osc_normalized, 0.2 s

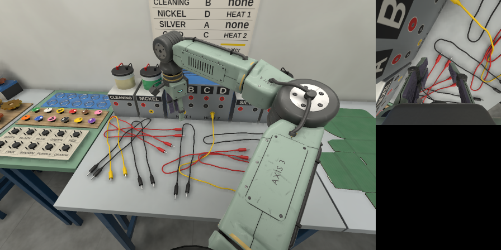R 764 76 899, 8 -5 -100, -84 -55 -4, 48. Base. Camera 240 5 1301, 75 5 -66, 6 -100 0

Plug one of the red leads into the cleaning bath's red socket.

[-0.007, 0.142, -0.009, 0.027, 0.012, -0.441, 0.19, 0.000, 0.000, 0.000]
